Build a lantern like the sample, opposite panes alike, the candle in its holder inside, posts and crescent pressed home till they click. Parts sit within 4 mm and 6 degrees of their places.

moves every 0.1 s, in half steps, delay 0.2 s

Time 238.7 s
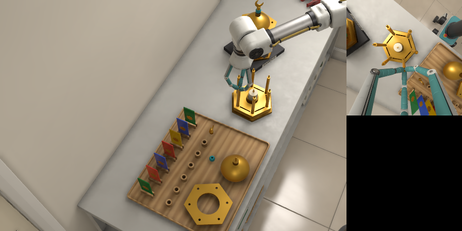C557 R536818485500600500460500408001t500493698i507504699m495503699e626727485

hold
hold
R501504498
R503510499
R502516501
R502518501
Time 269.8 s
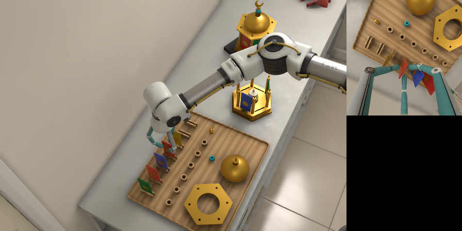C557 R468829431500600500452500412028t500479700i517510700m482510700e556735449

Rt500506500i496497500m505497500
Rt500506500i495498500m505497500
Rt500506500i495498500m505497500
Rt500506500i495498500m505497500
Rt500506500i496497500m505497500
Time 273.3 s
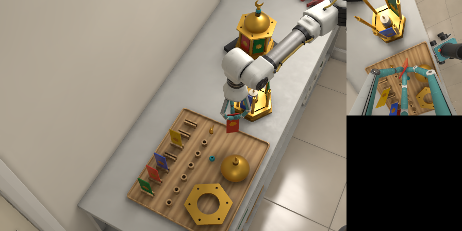C557 R530815452499600502514502401001t500492700i504504699m495504699e611724484

R608514566501468498500
R599512566503472499500
R585510559503478499500
R563508548503484499500
R545506534500488500500
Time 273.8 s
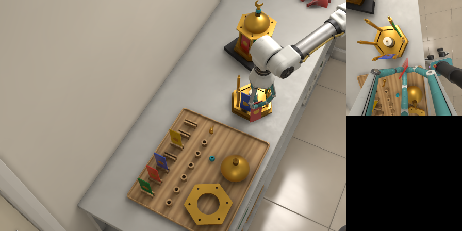C557 R554819467499600503539503408001t500492700i504504699m495504699e642725485

R528502521
R516500513500496500500
R508498506
hold
hold
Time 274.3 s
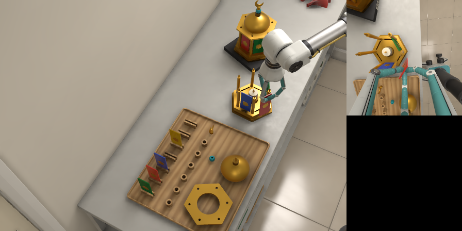C557 R560820473499600502544503410001t500492700i504504699m495504699e649726484

hold
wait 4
R497498505502500501500
R494500512503500504500e503494499
R491502522
R490504524503500504500
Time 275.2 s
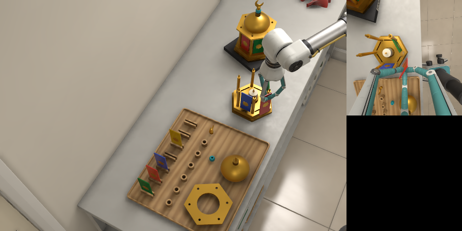C557 R560820474498600503544503410001t500492700i504504699m495504699e649726484

R491506522
R492504516
R495504511
R498504504502500501500
R500504500
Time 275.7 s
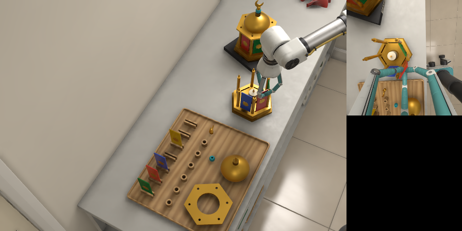C557 R558822479497600504544505410001t500492700i504504699m495504699e649725484

R501504498
R499504497
R499504497
R499504497
R502504496
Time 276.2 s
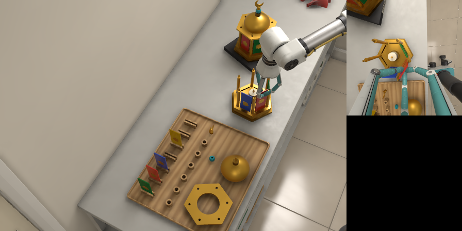C557 R557823480497600505544506410001t500492700i504504699m495504699e648725484

R502502496
hold
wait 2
R502504496
R502512496
R502516496
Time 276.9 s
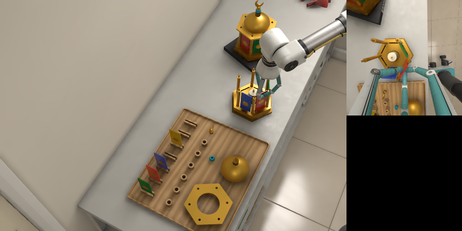C557 R557824479497600505544506410001t500492700i504504699m495504699e648726484

R502516496
R501512498
R501508498
hold
R502500496
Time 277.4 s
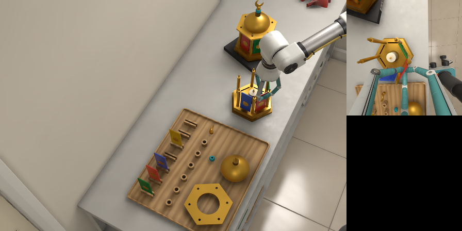C557 R558828479497600505544506410001t500492700i504504699m495504699e647726484

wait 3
Rt500510497i491493496m510493496
Rt500503499i497498499m503498499
Rt500499500i501500500m499500500
Rt500499500i501501500m499500500
Rt500499500i501501500m498501500
Rt500498500i502501500m498501500
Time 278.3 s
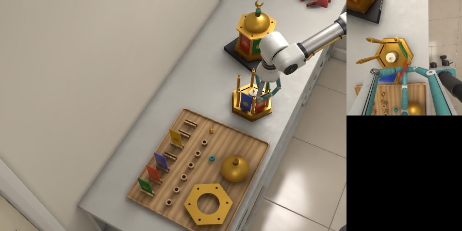C557 R558828479497600505544506410004t500491700i506505700m494505699e647727484

Rt500495500i506502500m495502500
Rt500490499i510504500m490505500
Ri509504500m491504500
hold
Rt500499500
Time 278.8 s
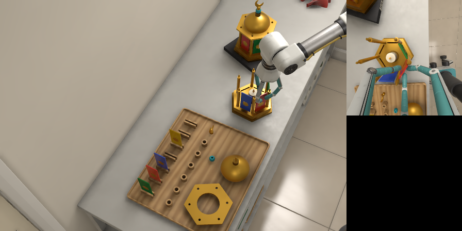C557 R558828479497600505544506410025t500481699i515510700m485510699e647727484

Ri501500500m499500500
R499496497
R499484497
R499470497
R496450494500502500500
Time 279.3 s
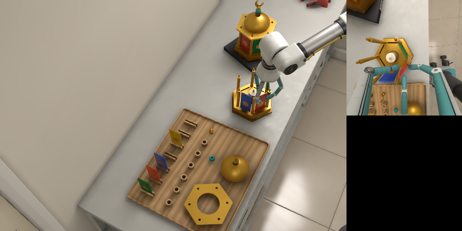C557 R557828479497600505544506410028t500479699i517510700m482510699e647726484

R488438487500504500500
R468436470500508500500
R443442453498512499500
R418456436498518499500e416486511
R404468424498520499500e394484509
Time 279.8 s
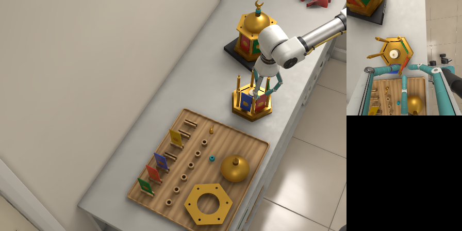C557 R554818477496600505541506409028t500479699i518510700m482510699e647725484

R398478419500524500500
R395484415500524500500
R395490415498526499500
R392494416498528499500
R392498416497528501500
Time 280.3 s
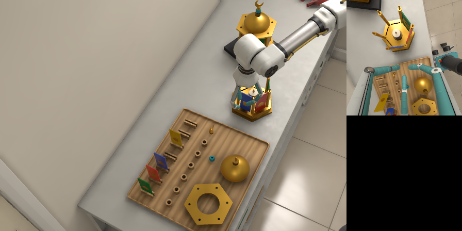C557 R534812462498600504526505404028t500479699i518510700m482510699e624723485

R393498414499528502500e381498469
R395500415499530502500
R393500414499530502500
R392502416497530501500
R393502414497530501500
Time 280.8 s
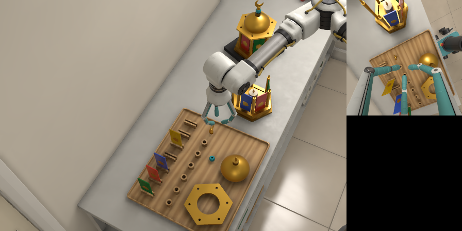C557 R509813442499600503503503400028t500480699i518510700m482510699e592723477

R394502417497530501500
R395504415500530500500e396512427
R395506415499530502500e398510419
R393506414499530502500e403512413
R394506417499528502500e407514405
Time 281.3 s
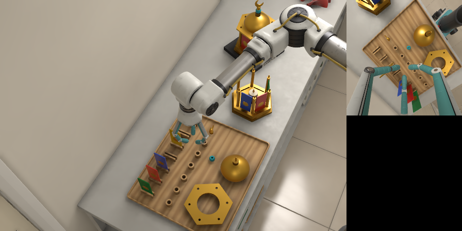C557 R486814425500600502481502402028t500480699i518510700m482510699e568725462

R395510415499526502500e411518396
R394512417499526502500e411520383
R394512417499524502500
R397520416499522502500
R401526421499520502500
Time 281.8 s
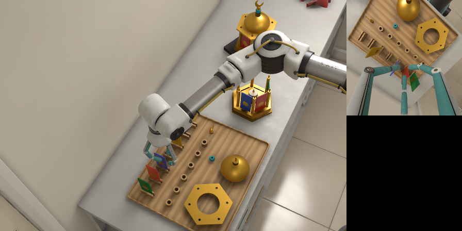C557 R466816409501600501464501407028t500480699i518510700m482510699e552727444

R423538436499516502500
R447546455501512503500
R473548477
R491538491
R500526500
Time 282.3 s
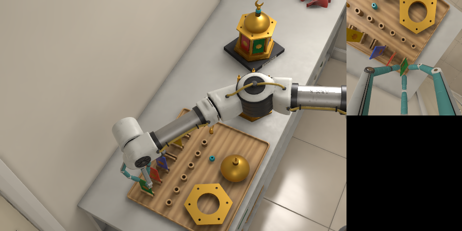C557 R448824395501600500453500412028t500480699i518510700m482510699e538735414

R502514501
R503506499
hold
hold
hold
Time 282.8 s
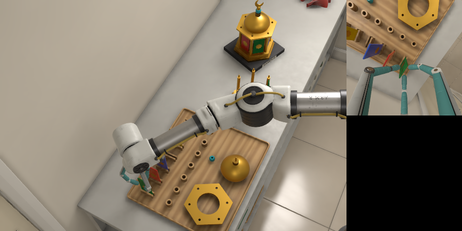C557 R447829395500600500452500412028t500480699i518510700m482510699e538738408

hold
hold
R506498496
hold
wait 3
Rt500504500i496497500m504497500
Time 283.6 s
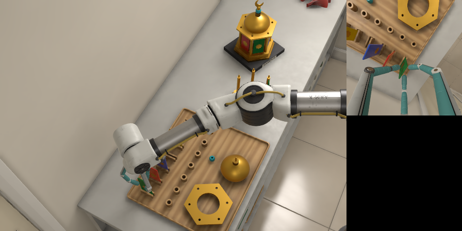C557 R447829395500600500452500412028t500480699i518510700m482510699e538738409

hold
Rt500504500i495497500m504498500
Rt500504500i495497500m504498500
Rt500504500i495498500m504498500
Rt500504500i495497500m504498500
Rt500504500i495497500m504498500
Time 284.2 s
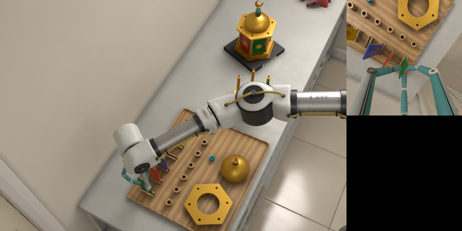C557 R447829395500600500452500412013t500487699i510506700m489506699e538738409

Rt500504500i495497500m504498500
Rt500499500i499499500m504498500
Rt500499500m504497500
Rm504497500
Rt500504499i495497498m503498498
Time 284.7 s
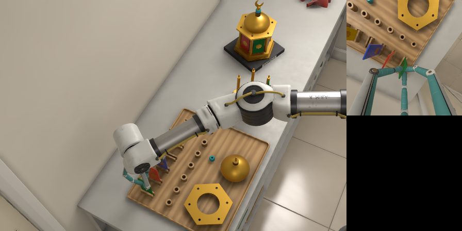C557 R447829395500600500452500412005t500488700i506504700m494504700e538738409

Rt500508498i489494496m507495496
Rt500512496i485491494m512493494
R505496498i485492493
R505494498t500511496i485492493m513492494
R504486497
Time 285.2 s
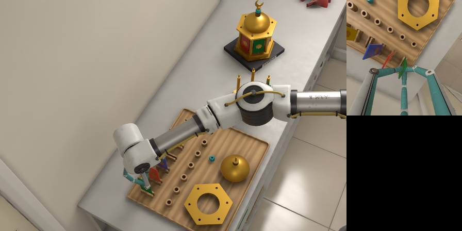C557 R447829395500600500452500412001t500490699i504503700m495503699e538738409

R504476497
R504460497
R504444497500502500500e498468513
R504422497500506500500e495456513
R504402497500510500500e494446512
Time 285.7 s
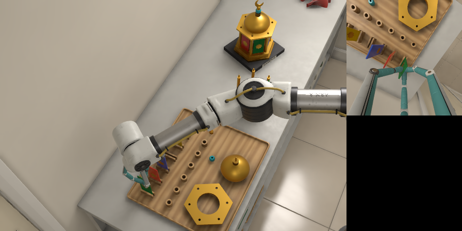C557 R448825395500600500452500412000t500490699i504503699m495503699e538737411

R509386500501516498500e504440522
R519376507501520498500e505434538
R542388524501524498500
R569412549500526500500
R595448569499528497500
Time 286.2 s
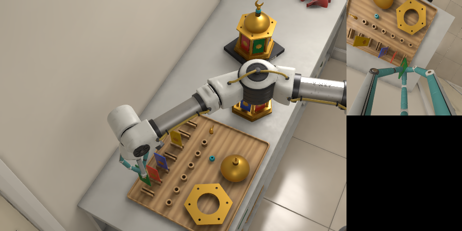C557 R450801397500600501442501419000t500490699i504503699m495503699e540722421

R608474584499530497500e577474636
R609490589499532497500
R606502592499534497500
R603510593499534497500
R600516594499534497500
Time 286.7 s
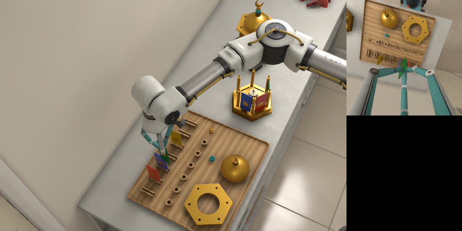C557 R469795413500600501427501431000t500490699i504503699m495503699e552717444

R597520596501536498500e592506587
R596522598501536498500e592508578
R592522601501536498500e594508570
R592526601501536498500e600510564
R589526604501536498500
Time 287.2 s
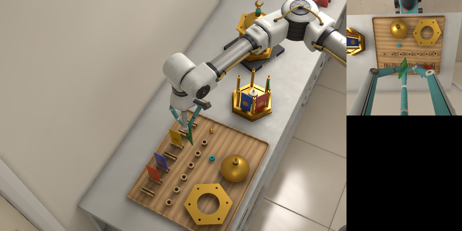C557 R489799434501600500412501453000t500490699i504503699m495503699e572717465

R588526605501534498500
R584526608502534496500
R581528609502534496500e593514538
R580530608501532498500e589512532
R577532609501530498500e583508527
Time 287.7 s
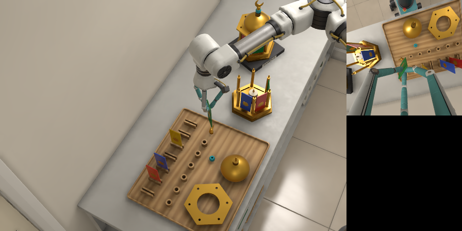C557 R509806459502600500402502479000t500490699i504503699m495503699e596721479

R575536612501528498500
R570536614501528498500
R563536606503524499500
R552534592502520501500
R537530568502514501500
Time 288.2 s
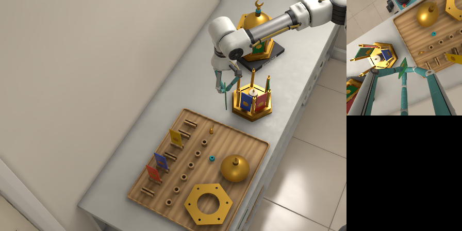C557 R523813481503600499400503498000t500490699i504503699m495503699e610723483

R526526547
R513520527503506499500
R507514513
R503508504
hold
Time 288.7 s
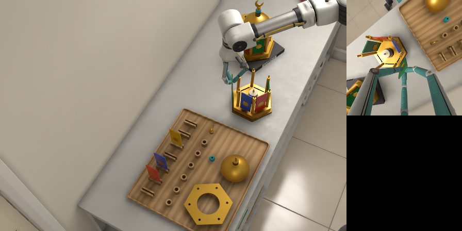C557 R529819494503600500400503507000t500490699i504503699m495503699e617726484

R501498498500500500500
hold
R502496496
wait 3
R500496496
R499496497
R499496497499500502500
hold
hold
